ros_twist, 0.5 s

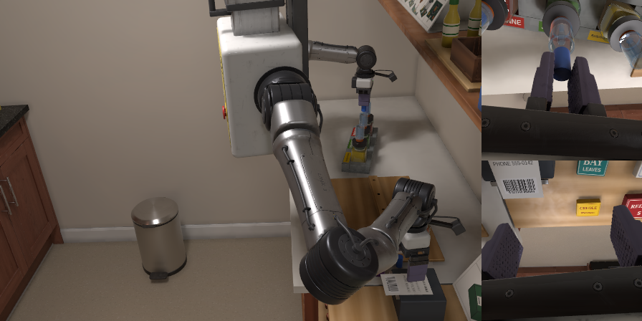R 280 -350 1066, 0 0 -100, 0 -100 0, 94. L 444 539 1073, 0 0 -100, -39 -92 0, 18. Base. Camera -105 -1217 1861, 3 87 -49, 99 -8 -8

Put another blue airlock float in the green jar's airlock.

right_twist: {linear: {x: 0.000, y: 0.000, z: 0.000}, angular: {x: 0.00, y: 0.00, z: 0.00}}
right_gripper: {position: 0.094}
left_twist: {linear: {x: 0.000, y: 0.001, z: -0.008}, angular: {x: 0.00, y: 0.00, z: 0.00}}
left_gripper: {position: 0.016}
cmd_vel: {linear: {x: 0.000, y: 0.000}, angular: {z: 0.000}}
